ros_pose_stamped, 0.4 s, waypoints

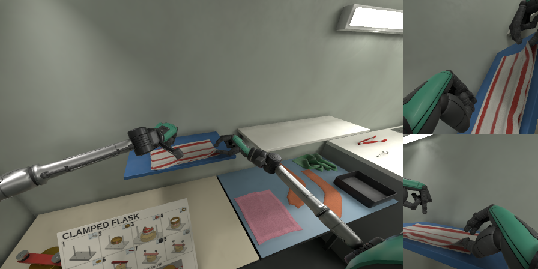R 583 -252 1177, 50 74 -45, 67 0 75, 12, tips 15 33 124, 24 60 125, 7 61 125, -10 41 63, -21 39 57. L 621 -54 1217, 55 -8 -83, -64 60 -48, 0, tips 21 -44 81, 17 -48 125, 6 -43 75, -10 -40 66, -23 -38 59. Base. Head -17 28. Camera 88 -26 1537, 84 -25 -48, -29 -96 0
right_pose: {position: {x: 0.5826, y: -0.2518, z: 1.1767}, orientation: {x: 0.474, y: 0.708, z: 0.524, w: 0.004}}
right_gripper: {position: 0.0124}
right_thumb: {thumb_x: 0.0152, thumb_y: 0.0333, thumb_z: 0.1241}
right_index: {index_x: 0.0243, index_y: 0.0600, index_z: 0.1252}
right_middle: {middle_x: 0.0071, middle_y: 0.0614, middle_z: 0.1251}
right_ring: {ring_x: -0.0097, ring_y: 0.0409, ring_z: 0.0627}
right_little: {little_x: -0.0211, little_y: 0.0390, little_z: 0.0574}
left_pose: {position: {x: 0.6213, y: -0.0543, z: 1.2175}, orientation: {x: -0.419, y: 0.861, z: -0.160, w: 0.240}}
left_gripper: {position: 0.0000}
left_thumb: {thumb_x: 0.0207, thumb_y: -0.0441, thumb_z: 0.0805}
left_index: {index_x: 0.0171, index_y: -0.0484, index_z: 0.1247}
left_middle: {middle_x: 0.0062, middle_y: -0.0433, middle_z: 0.0745}
left_ring: {ring_x: -0.0102, ring_y: -0.0403, ring_z: 0.0664}
left_little: {little_x: -0.0225, little_y: -0.0385, little_z: 0.0595}
base: {forward: 0.0000, left: 0.0000, turn_left: 0.000}
head: {pan: -0.292, tilt: 0.497}

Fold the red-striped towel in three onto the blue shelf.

right_pose: {position: {x: 0.5714, y: -0.2900, z: 1.1861}, orientation: {x: 0.474, y: 0.708, z: 0.524, w: 0.004}}
right_gripper: {position: 0.0183}
right_thumb: {thumb_x: 0.0152, thumb_y: 0.0299, thumb_z: 0.1240}
right_index: {index_x: 0.0233, index_y: 0.0640, index_z: 0.1250}
right_middle: {middle_x: 0.0059, middle_y: 0.0631, middle_z: 0.1252}
right_ring: {ring_x: -0.0097, ring_y: 0.0408, ring_z: 0.0655}
right_little: {little_x: -0.0207, little_y: 0.0387, little_z: 0.0593}
left_pose: {position: {x: 0.6213, y: -0.0544, z: 1.2175}, orientation: {x: -0.419, y: 0.861, z: -0.160, w: 0.240}}
left_thumb: {thumb_x: 0.0214, thumb_y: -0.0447, thumb_z: 0.0808}
left_index: {index_x: 0.0167, index_y: -0.0482, index_z: 0.1249}
left_middle: {middle_x: 0.0065, middle_y: -0.0437, middle_z: 0.0751}
left_ring: {ring_x: -0.0101, ring_y: -0.0400, ring_z: 0.0671}
left_little: {little_x: -0.0225, little_y: -0.0385, little_z: 0.0594}
base: {forward: -0.0001, left: 0.0000, turn_left: 0.000}
